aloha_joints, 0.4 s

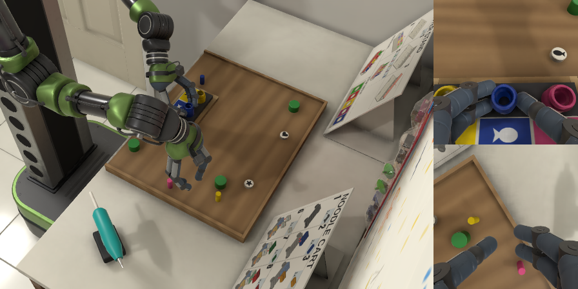R joints 1 8 101 30 -79 113, 590 -189 135, 23 -11 -97, -45 -89 0, 18, tips 0 -18 146, 12 17 147, -12 17 147. L joints -26 -23 112 32 -46 81, 429 48 64, 66 -1 -76, -9 -99 -7, 22, tips 0 19 145, 12 -19 147, -12 -21 147. Torso joints 697. Base. Camera 962 -787 1201, -28 54 -80, 87 50 3
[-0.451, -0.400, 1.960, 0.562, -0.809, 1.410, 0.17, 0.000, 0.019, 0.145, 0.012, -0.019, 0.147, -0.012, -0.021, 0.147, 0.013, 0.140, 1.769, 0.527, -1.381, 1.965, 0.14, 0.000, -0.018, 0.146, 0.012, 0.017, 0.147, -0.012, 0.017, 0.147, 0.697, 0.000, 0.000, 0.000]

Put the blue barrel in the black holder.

[-0.450, -0.397, 1.946, 0.570, -0.800, 1.401, 0.06, 0.000, 0.013, 0.144, 0.012, -0.013, 0.145, -0.012, -0.014, 0.145, 0.013, 0.140, 1.769, 0.527, -1.381, 1.965, 0.14, 0.000, -0.018, 0.146, 0.012, 0.017, 0.147, -0.012, 0.017, 0.147, 0.697, 0.000, 0.000, 0.000]
